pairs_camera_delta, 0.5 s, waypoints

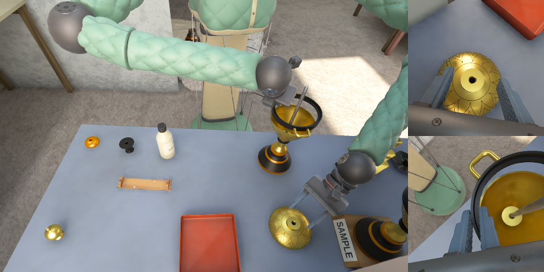R 233 -114 727, 34 15 93, 82 44 -37, 11. L 302 243 689, -53 75 38, -55 -66 52, 62. Base. Camera 792, 0 -62 -78

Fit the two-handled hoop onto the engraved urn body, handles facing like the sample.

R: position x=+0 y=+21 z=+25 rotation rx=-0.4 ry=+0.2 rz=-0.1 grip=-11 | L: position x=-12 y=+35 z=+31 rotation rx=-0.5 ry=-0.2 rz=+0.1 | base forward=+0 left=+0 turn_left=+0.0
